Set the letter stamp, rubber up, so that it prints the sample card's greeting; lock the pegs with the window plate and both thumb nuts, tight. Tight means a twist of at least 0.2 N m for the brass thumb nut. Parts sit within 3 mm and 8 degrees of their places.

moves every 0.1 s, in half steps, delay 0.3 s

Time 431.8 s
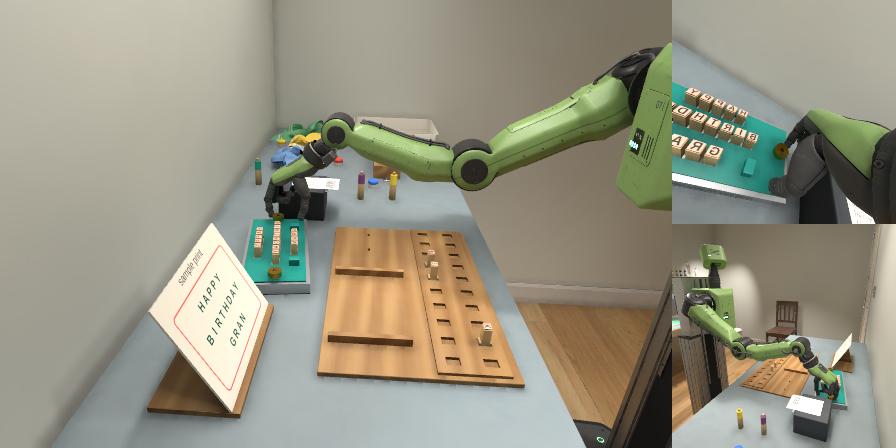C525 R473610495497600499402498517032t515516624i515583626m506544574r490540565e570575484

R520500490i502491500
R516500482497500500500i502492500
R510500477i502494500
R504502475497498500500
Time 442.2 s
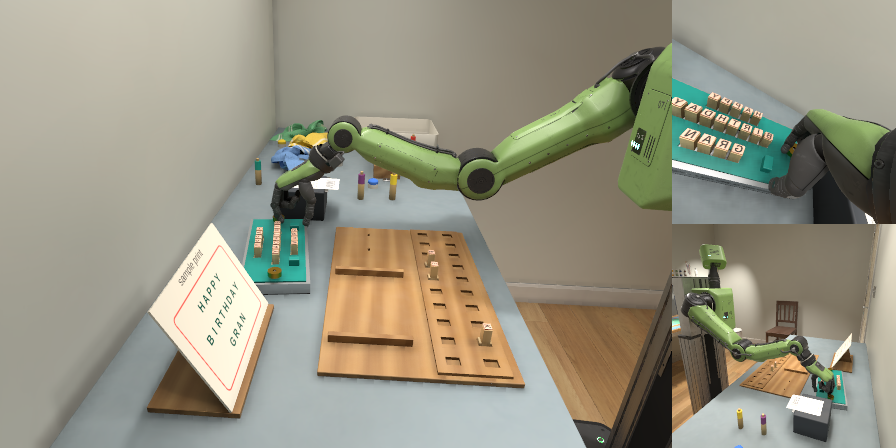C525 R476611489497600496401498517027t515516624i517573625m506544574r490540565e572579481

R500498520503502500500i499497500
R507500518503500500500i500493500
R512502514503500500500i501493500
R517502513503500500500i501494500
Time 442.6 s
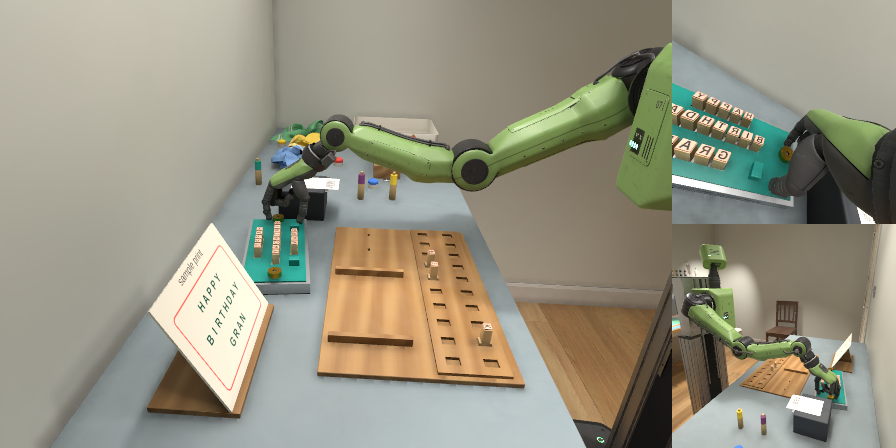C525 R473611493497600497402498517034t515516624i514586625m506544574r490540565e570575483

R521500506i501493500
R521498499i501493500
R520500490i501492500
R517500485i502492500
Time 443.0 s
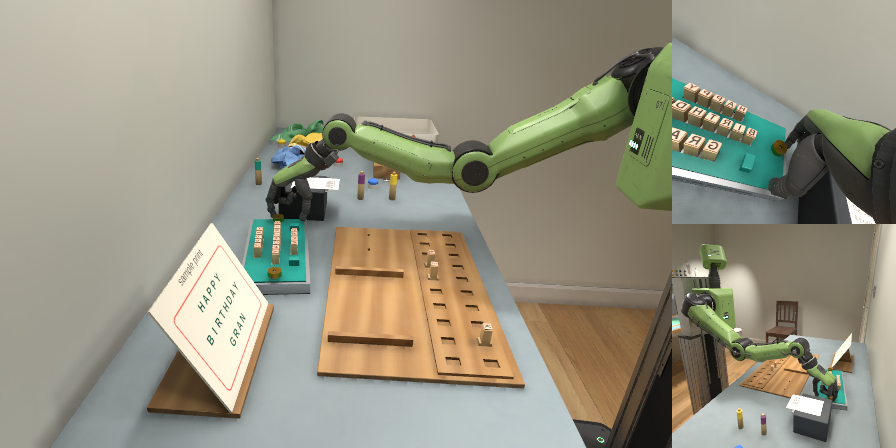C525 R475611496498600499402498518033t515516624i514583625m506544574r490540565e571577484

R511500479497500500500i502493500
R507500475i502495500
R498500473496498499500i502498500
R491500475i501501500
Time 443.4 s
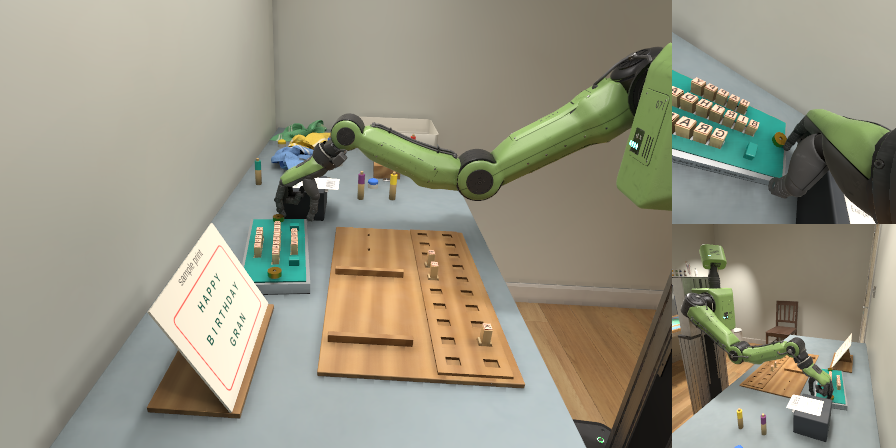C525 R479611496498600500402498518030t515516624i514577625m506544574r490540565e574581484

R486500482497498500500i500504500
R483502487i500505500
R480502493497500500500i500507501
R478500499i499509501
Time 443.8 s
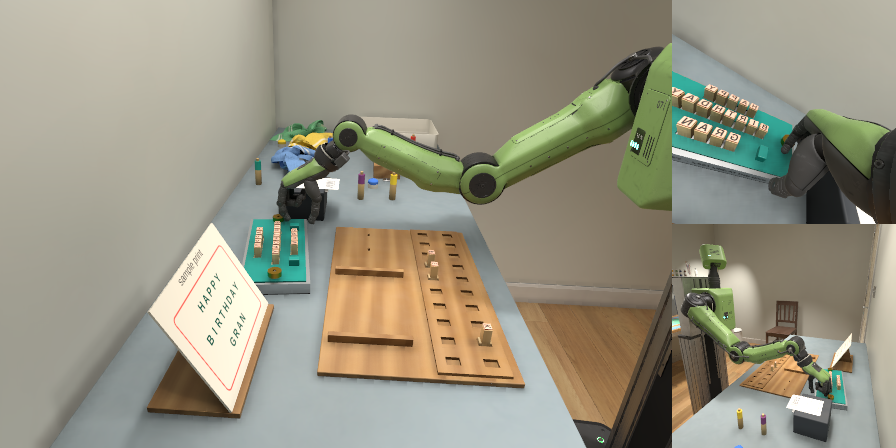C525 R479611491498600497402498518027t515516624i516571625m506543574r490540565e574582482

R480500507500500500500i499511501
R481500515502500501500i498512501
R486500522503502500500i498511500
R492500527503502500500i497508500
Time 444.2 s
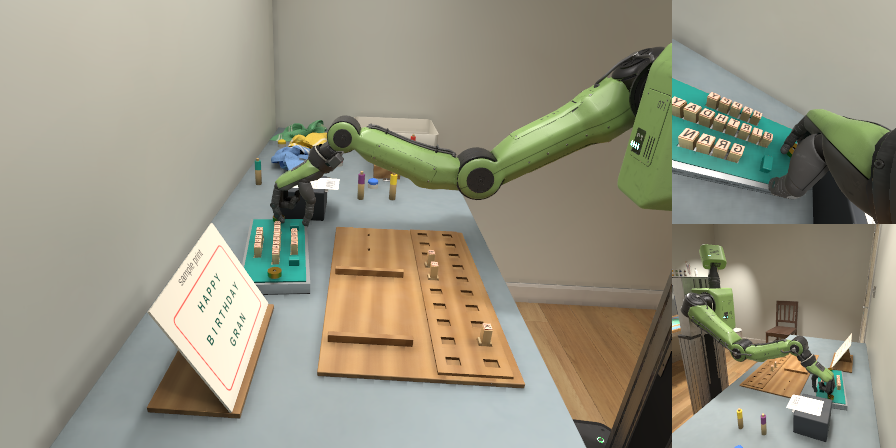C525 R476611489497600496401498517026t515516624i517570625m506544574r490540565e572579481

R499500527504502501500
R507500523i499500500
R512500517503500500500i500495500
R517500511503500500500i501494500
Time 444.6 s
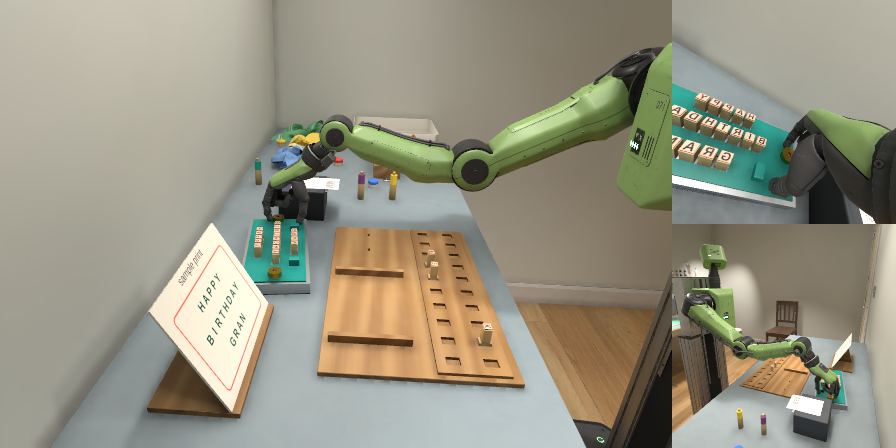C525 R473611492498600497402498517033t515516624i515584625m506544574r490540565e570575482

R519500505i501494500
R521500499i501493500
R520500493i501493500
R518500486498500499500i502492500
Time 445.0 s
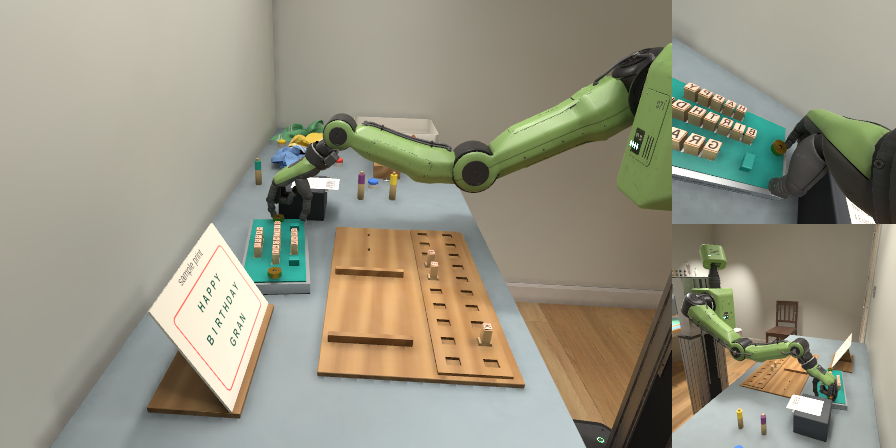C525 R475611496497600500402497518033t515516624i514583625m506544574r490540565e571577484

R511500479i502492499
R505500474497498500500i502494499
R500502467494498501500i502497500
R497502462494498501500i502500501
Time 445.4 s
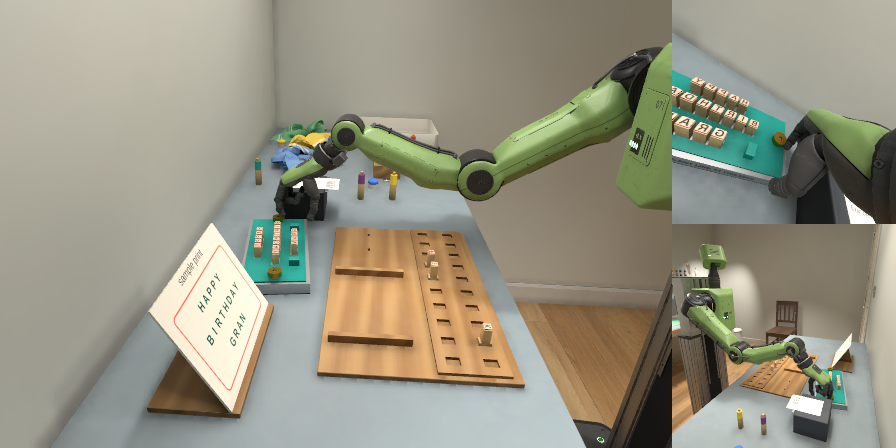C525 R479611496497600499402498518031t515516624i514579625m506544574r490540565e574582484

R484500468494498501500i501502501
R470500480i500504500
R464498495i499504500
R464500508
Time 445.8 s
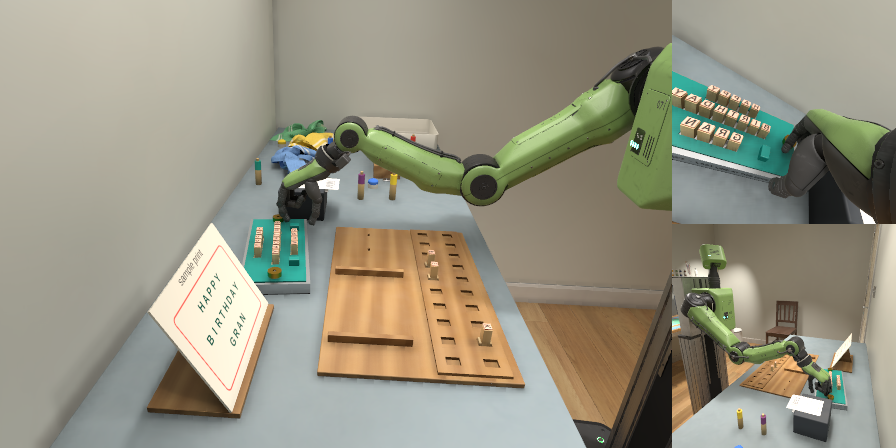C525 R480611490497600496402498517028t515516624i516573625m506543574r490540565e575583481

R479500514503500500500
R499498514t501503500
R507500513
R503500515503502500500
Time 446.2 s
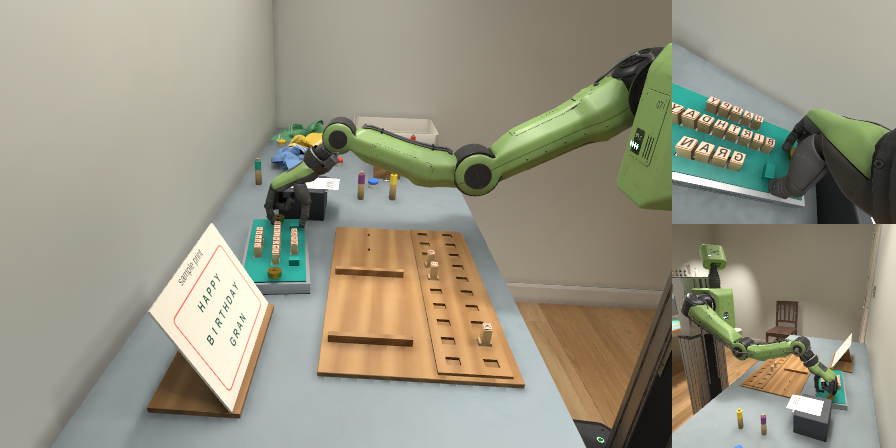C525 R473611488497600495401498517032t514513624i516577625m506544574r490540565e570576481

R498500519i499499500
R500500520503500500500
R504500521503500500500
R507500520503500500500i498496500
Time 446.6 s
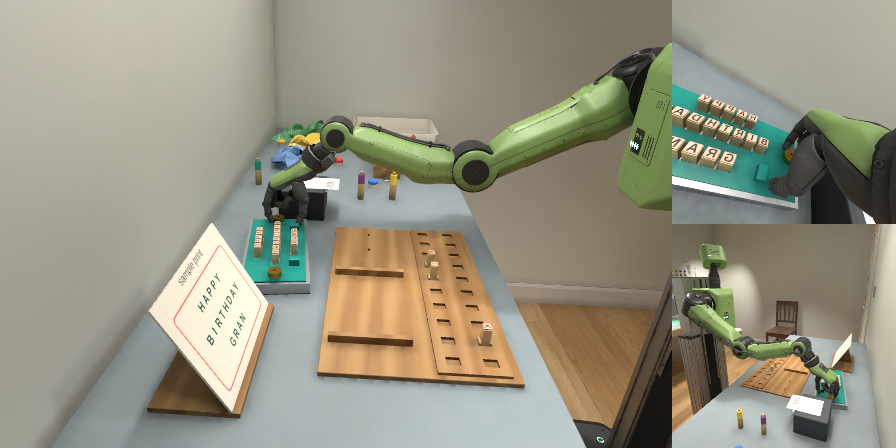C525 R473611490497600497402498517031t515516624i516579625m506544574r490540565e570575482

R500500520503502500500
R489500517i499494499
R482500501500500500500
R482500481497500500500i501500500
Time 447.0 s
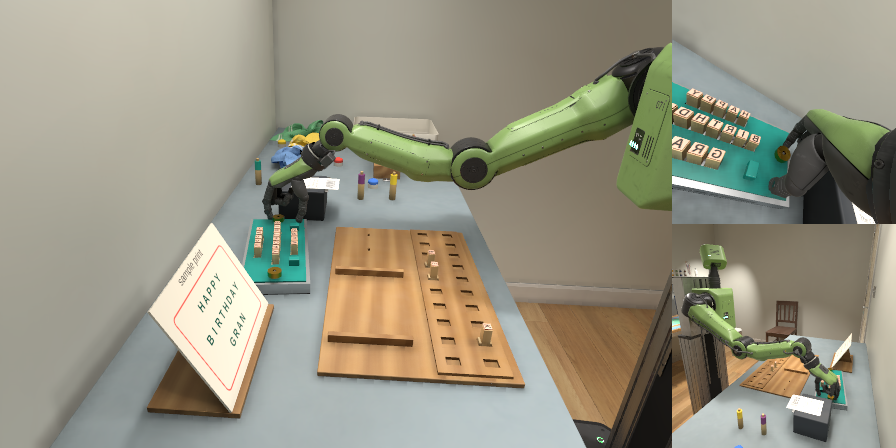C525 R473611494497600499402498517032t515516624i515581626m506544574r490540565e570575483

R493500467494500501500i501502500
R510500465494500501500
R520500477i500501500
R521500496
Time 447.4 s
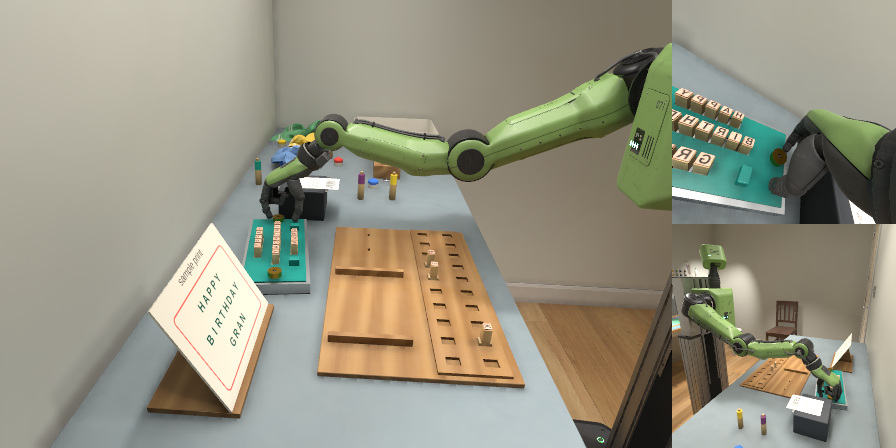C525 R470611494498600498402498518029t515516624i514576625m506544574r490540565e567570484

R513500510503500500500
R501500516
R498500519
R500500520503500500500i499497500
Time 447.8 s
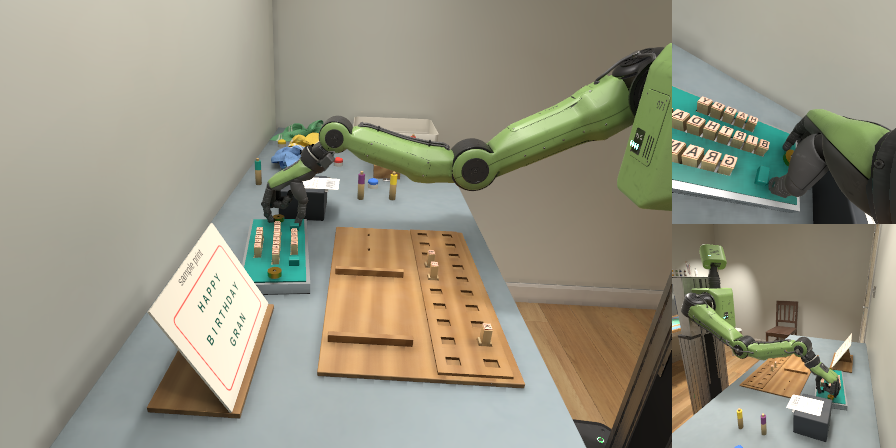C525 R473611490497600496402498518030t515516624i515578625m506544574r490540565e570575481

R503500520503500500500
R507500520i499495500
R508500516501502498500i500494500
R505502509501500498500
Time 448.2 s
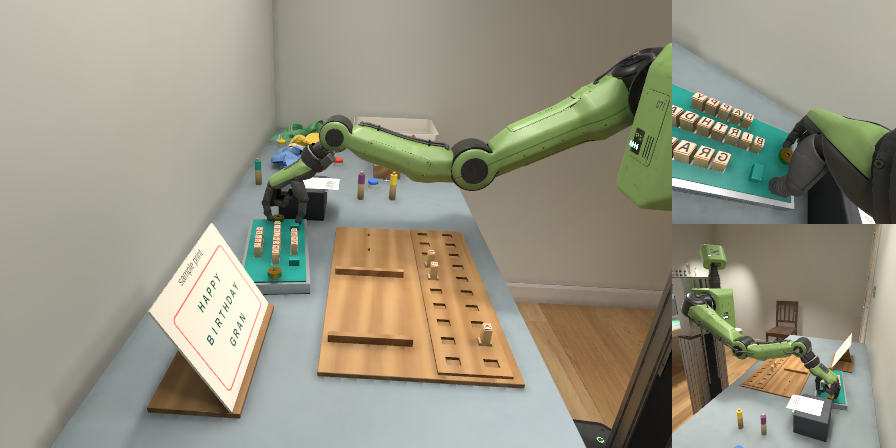C525 R472611492497600497402498517031t515516624i515581625m506544574r490540565e570575483

Ri500493500
hold
Ri500493499
Ri501493499
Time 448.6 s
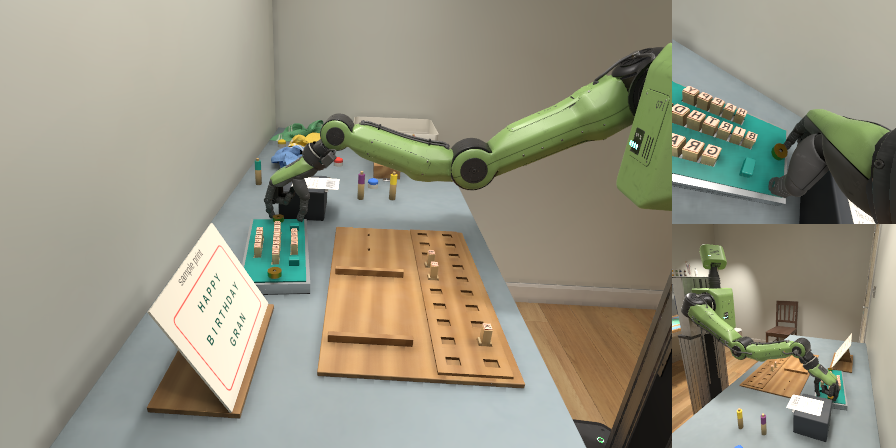C525 R473611495497600499402498518031t515516624i515580626m506544574r490540565e570575484

Ri501493499
Ri501493499
R496500502i501493499
R488500506
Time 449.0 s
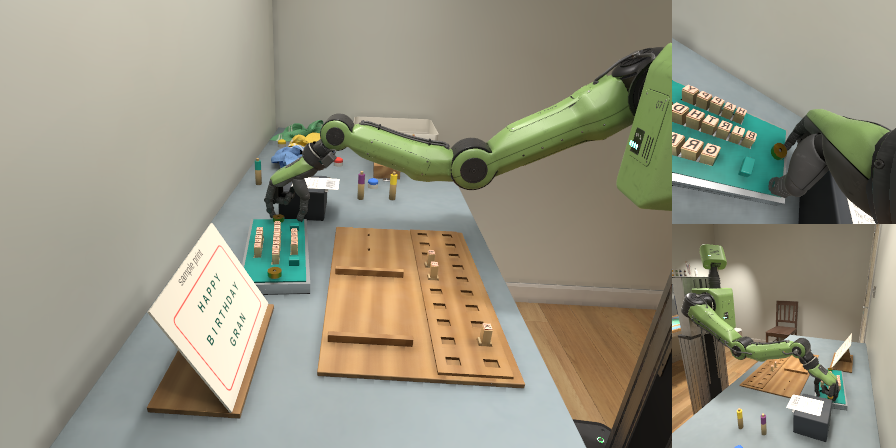C525 R473611495497600499402498518030t515516624i514579625m506544574r490540565e570575484

R483500499i501494500
R481498483497500500500
R492498468494500501500i500503501
R508500463494500501500i499505500
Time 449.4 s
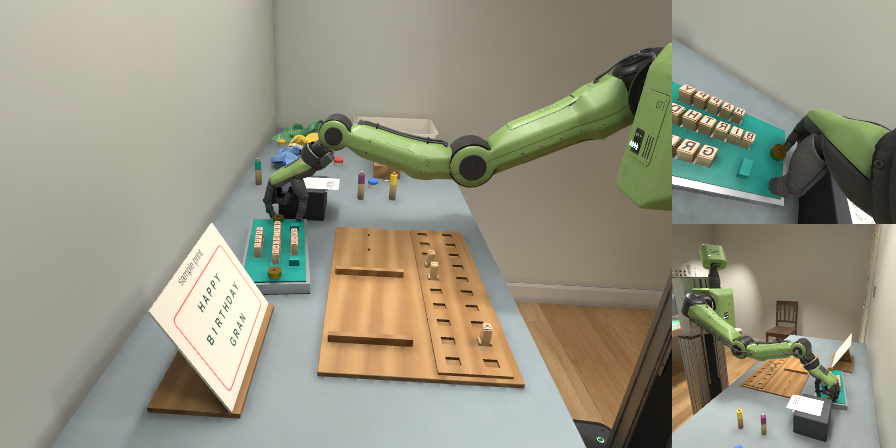C525 R472611496498600499402498518028t515516624i515575625m506544574r490540565e569573484

R518502476
R521500496i500502500
R514500508502500501500
R502500514503500500500
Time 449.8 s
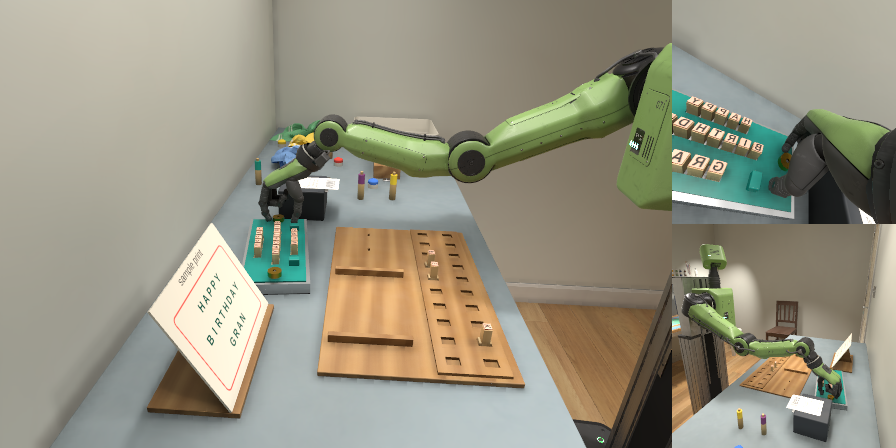C525 R470611491498600496402498517028t515516624i515575625m506544574r490540565e568572482

R497500518
R499500522503500500500
R504500521503500500500i499497500
R507500520i499496500
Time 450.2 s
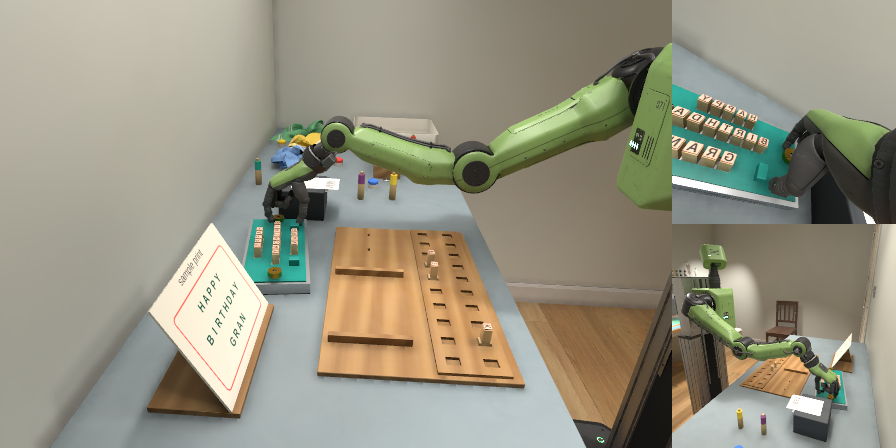C525 R473611490497600497402498517031t515516624i516580626m506544574r490540565e570576482

R501500518503502500500
R489502517i499493499
R482500504500500500500
R481498483497500500500i500499500
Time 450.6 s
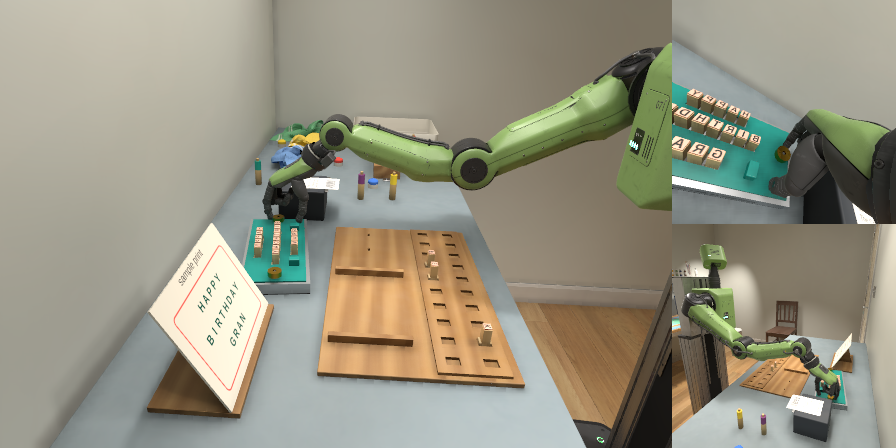C525 R473611494497600498402498517031t515516624i515581626m506544574r490540565e570575483

R492500468494500501500i500502500
R507500465494500501500
R520500477
R521498496500500500500
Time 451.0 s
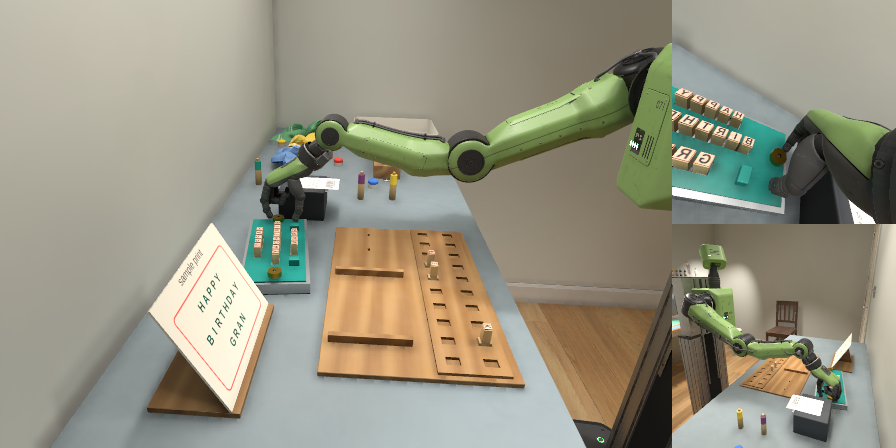C525 R470611494497600498402498518028t515516624i514575625m506544574r490540565e567570484

R514500508
R502502514503500500500i500499500
R498500519i500498500
R499500522503500500500
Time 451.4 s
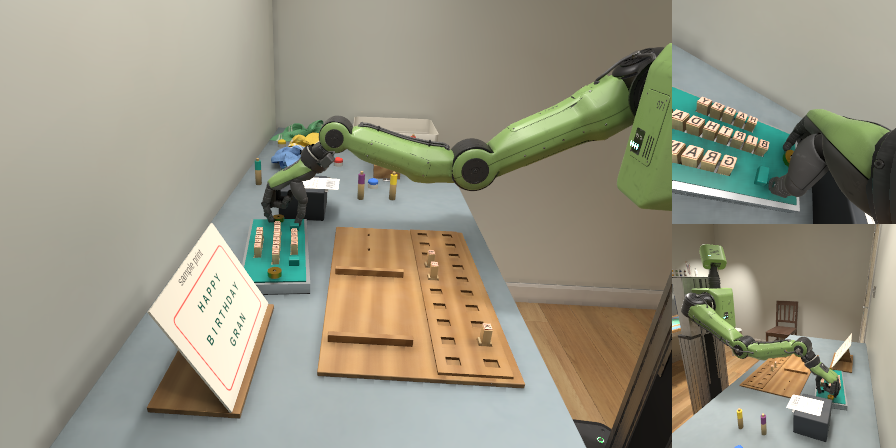C525 R472611490497600496402498518030t515516624i515578625m506544574r490540565e570575482

R503502522504500498500
R507500520i499496500
R501500518
R489500517501502498500i499494500
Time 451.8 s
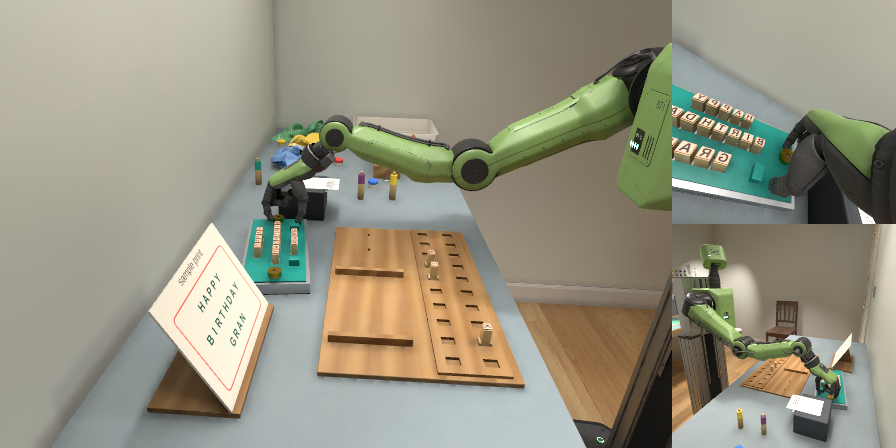C525 R472611492497600497402497517031t515516624i516580625m506544574r490540565e570575483

R482500504500500500500i500494500
R482498484497500500500i500499500
R492500468494500501500i500501500
R508500463494500501500i500502500
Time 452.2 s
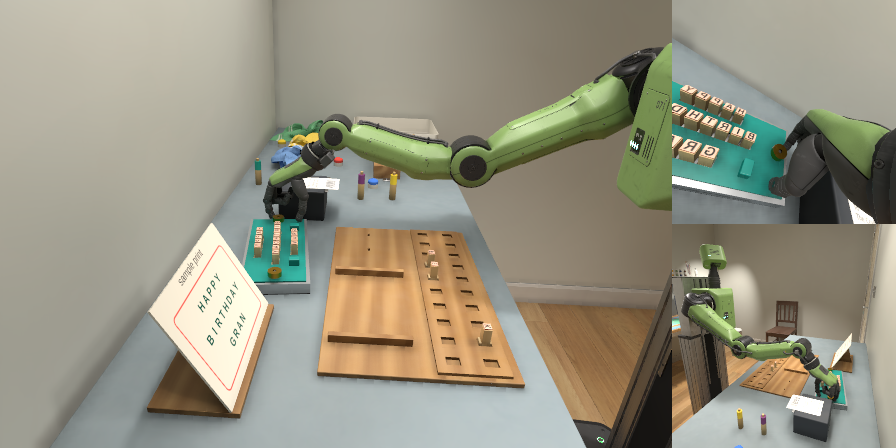C525 R472611496498600499402498518029t515516624i514577625m506544574r490540565e569573484

R518500476
R521500496
R513500510502500501500
R502502514503500500500
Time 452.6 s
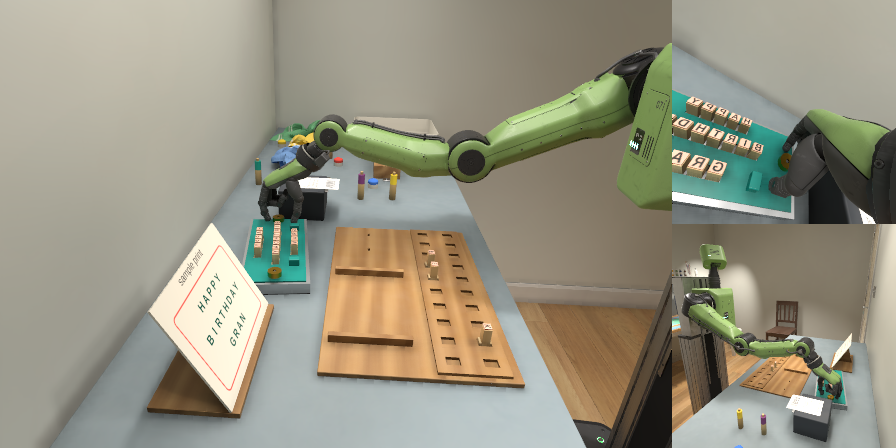C525 R470611491498600496402498518029t515516624i515577625m506544574r490540565e568572482

R498500519i500498500
R499500522503500500500
R503502522503500500500
R507500520503502500500i499496499
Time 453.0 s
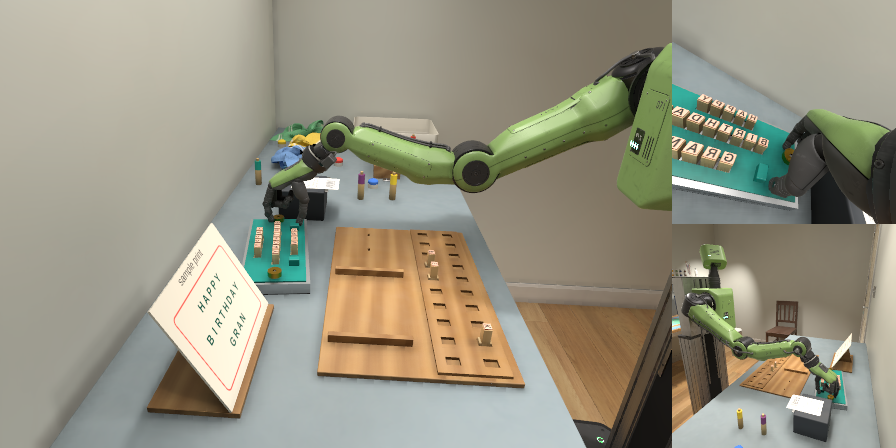C525 R473611490497600497401498517030t515516624i515579626m506544574r490540565e570575482

R501500518
R489500517501500498500i499494499
R485494506502498497500i500495500
R483484489502494497500i500499500
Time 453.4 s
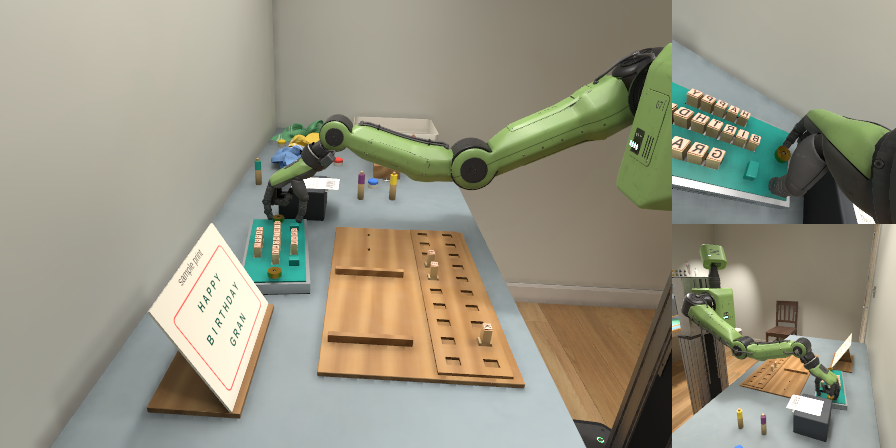C525 R473611494497600498402497517031t515516624i515581626m506544574r490540565e570575483

R488486483502492497500i500501501
Ri500502500
hold
hold
